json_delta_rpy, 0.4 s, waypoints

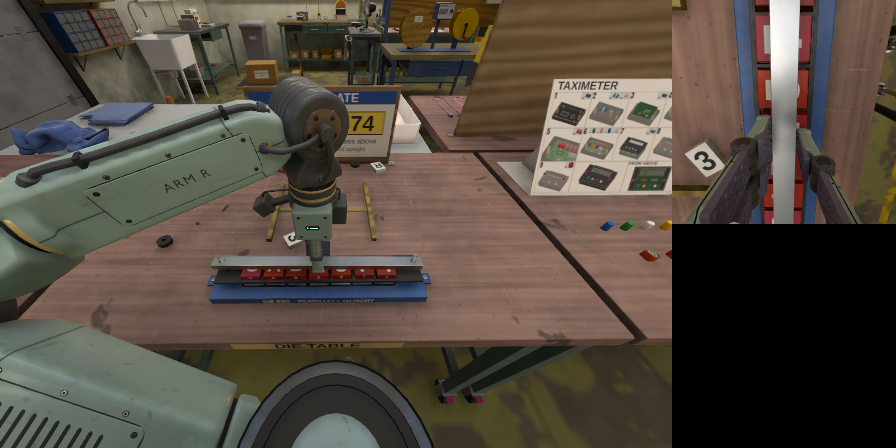R 494 32 80, 0 1 -100, -100 -1 0, 22. Base. Head 0 45. Camera 237 0 421, 71 0 -71, 0 -100 0

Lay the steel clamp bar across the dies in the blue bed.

{"arm": {"position": {"x": 0.0, "y": 0.0, "z": 6.0}, "rotation": {"roll": -1.1, "pitch": 0.0, "yaw": 0.0}, "grip": 0.09}, "base": {"forward": 0.1, "left": -0.1, "turn_left": 0.0}}
